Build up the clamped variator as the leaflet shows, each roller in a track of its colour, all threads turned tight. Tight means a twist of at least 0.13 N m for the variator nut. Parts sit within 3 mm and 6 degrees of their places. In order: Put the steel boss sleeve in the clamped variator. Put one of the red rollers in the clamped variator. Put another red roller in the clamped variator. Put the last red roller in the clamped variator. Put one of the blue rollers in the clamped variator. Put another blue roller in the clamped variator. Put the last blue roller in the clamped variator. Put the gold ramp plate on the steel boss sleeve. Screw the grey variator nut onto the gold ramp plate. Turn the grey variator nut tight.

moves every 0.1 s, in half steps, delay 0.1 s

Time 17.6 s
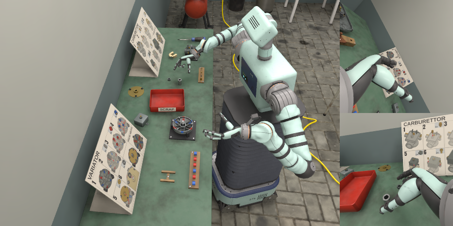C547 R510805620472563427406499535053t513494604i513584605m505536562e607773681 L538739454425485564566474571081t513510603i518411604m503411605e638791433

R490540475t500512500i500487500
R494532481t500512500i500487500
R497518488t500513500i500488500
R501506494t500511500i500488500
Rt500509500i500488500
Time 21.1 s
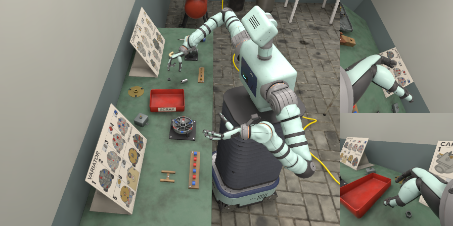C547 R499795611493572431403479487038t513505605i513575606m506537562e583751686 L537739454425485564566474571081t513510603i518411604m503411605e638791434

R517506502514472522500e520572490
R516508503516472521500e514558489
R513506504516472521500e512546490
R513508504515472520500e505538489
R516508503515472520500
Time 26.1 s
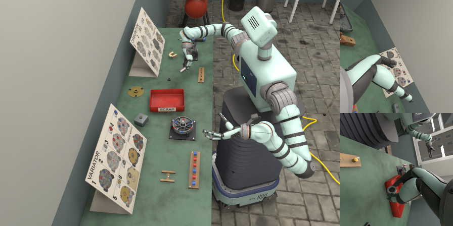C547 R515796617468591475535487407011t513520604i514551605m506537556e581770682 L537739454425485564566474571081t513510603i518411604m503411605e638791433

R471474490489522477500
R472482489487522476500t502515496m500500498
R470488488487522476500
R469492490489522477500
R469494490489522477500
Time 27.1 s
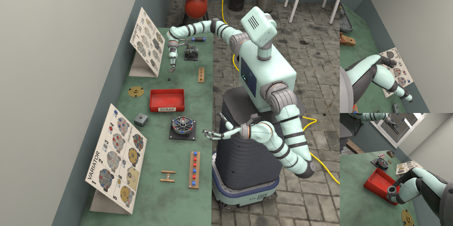C547 R497790611501592462481462409011t513520604i514551605m506537553e564764680 L537739454425485564566474571081t513510603i518411604m503411605e638791433

R462496486489524477500e472520484
R457498483489524477500e468532478
R453498482491522478500e463526475
R450498480491518482500e461514474
R453498482494514486500
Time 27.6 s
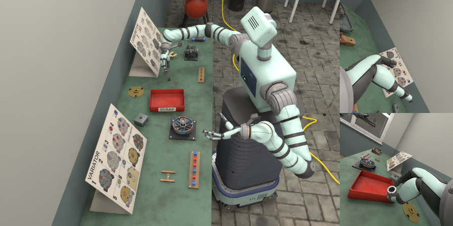C547 R486790606514586451454462420011t513520604i514551605m506537553e555768674 L537739454425485564566474571081t513510603i518411604m503411605e638791433

R473496487497508492500
hold
R502496501499502502500
hold
hold
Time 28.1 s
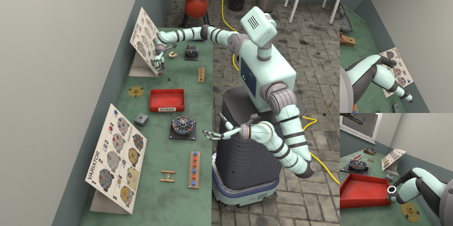C547 R479790603517583447446463425011t513520604i514551605m506537553e550769671 L537739454425485564566474571081t513510603i518411604m503411605e638791433

B498505499
B495513498
B492521498
B489530497
B486538495
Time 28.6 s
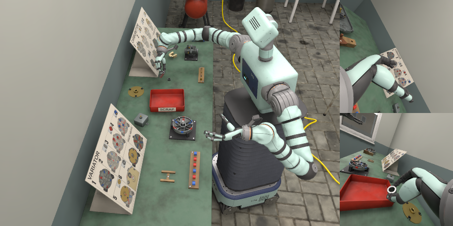C547 R482790600516583447445463425011t513520604i514551605m506537553e554769667 L539738451425486565566475571081t513510603i518411604m503411605e641791429

B483545495
R504496497 B480550494
B479555493
B478559493
B477562493
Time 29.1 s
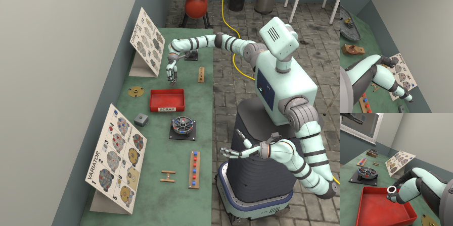C547 R499790579515583447444463426011t513520604i514551605m506537553e572769645 L554738429427485566568474569081t513510603i518411604m503411605e653791405

B476563493
B476563493
B477561493
B479557493
B480554493
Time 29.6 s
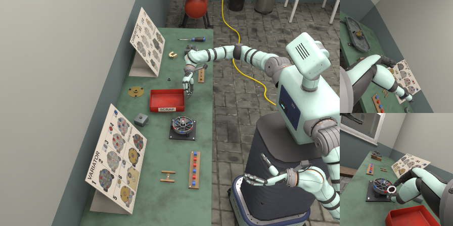C547 R521790551513583446442463428011t513520604i514551605m506537553e595769616 L571739399429485568570474567081t513510603i518411604m503411605e670791374

B482549494
Rt503515496m500501499 B484542495
B486535496
B489527497
B493519498
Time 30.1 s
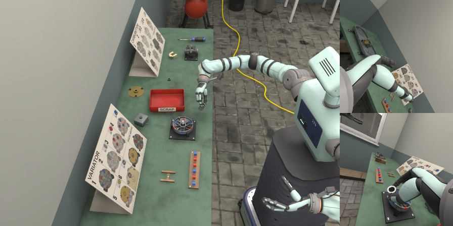C547 R536789530512583446440463429012t514520604i514551605m506538553e612770594 L583739377430485570571474566081t513510603i518411604m503411605e681791350

B497510499
hold
hold
hold
Rt500515496
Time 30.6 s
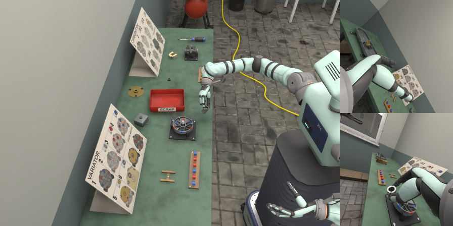C547 R539790527512583446440463429012t515520604i514551605m506538552e615770589 L585739374430486570571474565081t513510603i518411604m503411605e683791345

hold
hold
hold
hold
hold
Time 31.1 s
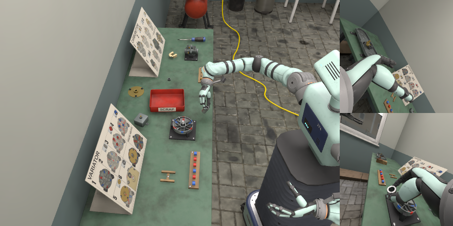C547 R539790527512583446440463429012t514520604i514551606m506538552e615769589 L585739373430485570571474565081t513510603i518411604m503411605e684791345

hold
R492496498494510490500
R480498495488520479500
R470498494487522476500
R463498493487522476500
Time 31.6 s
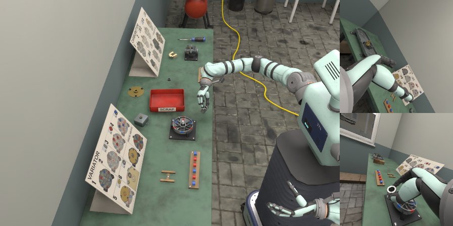C547 R537790526515580441432465436012t514520604i514551606m506538552e614770588 L585739374430485570571474565081t513510603i518411604m503411605e684791345

R461498492487522476500
R460498492489522477500
R458498491488524479500
R459498489486524478500
R461500490486524478500
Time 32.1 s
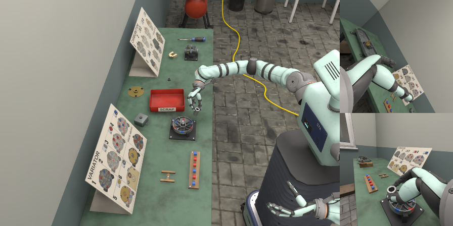C547 R525790524518568429413477456012t514520604i514551606m506538552e607770584 L585739374430485570571474565081t513510603i518411604m503411605e684791345

R458502491489524477500
R458506491489522477500
R458510491488522479500
R466518492489520481500
R474522494492514485500
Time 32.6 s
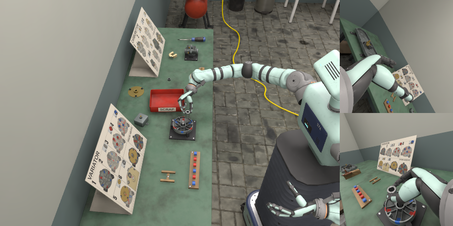C547 R513792520516554417403494477012t514520604i514551606m506538552e600771578 L585739374430485570571474565081t513510603i518411604m503411605e684791345

R487512496496508494500
R498502499
hold
hold
hold
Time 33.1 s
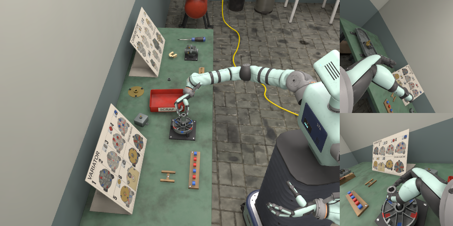C547 R509795519514550414401500484012t514520604i514551606m506538552e598773575 L585739374430485570571474565081t513510603i518411604m503411605e684791345

R502502501
R502506501
R502506501
R500506500
R500508500
